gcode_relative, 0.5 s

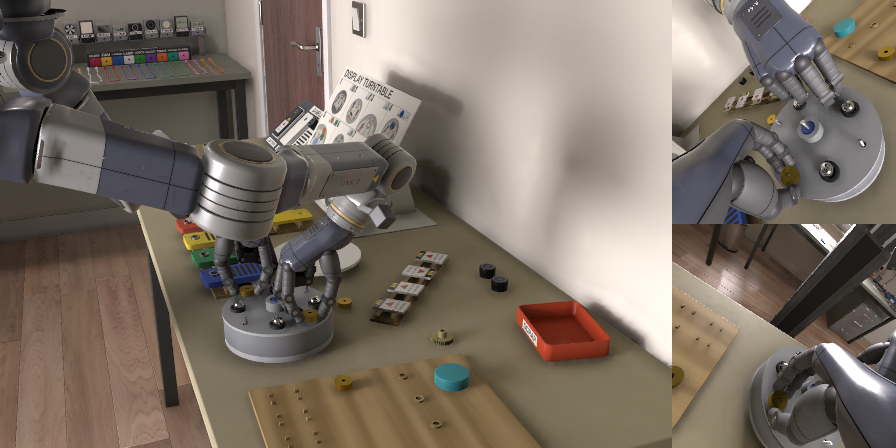R 466 -44 65, 0 0 -100, -100 -3 0, 18, tips 15 30 124, 24 63 125, 6 62 125, -9 40 66, -21 39 59. L 380 57 65, 0 0 -100, -100 -2 0, 20, tips 15 -30 124, 24 -65 125, 6 -64 125, -10 -40 66, -21 -39 59. Base. Camera 344 -1062 596, 15 92 -36, 99 -17 -2

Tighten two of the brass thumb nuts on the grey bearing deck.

T1 G91 G1 X0.8 Y-0.3 Z0.1 A-0.4 B-0.3 C-36.2 S0.6
T1 M100 (thumb) -0.2 5.7 -2.9
T1 M100 (index) -0.8 -3.1 -0.9
T1 M100 (middle) 0.2 -2.7 -1.6
T1 M100 (ring) 0.1 0.0 -5.2
T1 M100 (little) 1.0 1.1 -4.3
T2 G91 G1 X0.9 Y0.5 Z-0.6 A0.1 B-0.1 C-36.9 S0.3
T2 M100 (thumb) 1.0 -12.7 -5.2
T2 M100 (index) -1.0 7.9 -2.4
T2 M100 (middle) 0.1 6.8 -2.2
T2 M100 (ring) 0.1 0.4 -3.5
T2 M100 (little) 0.0 0.0 -4.7
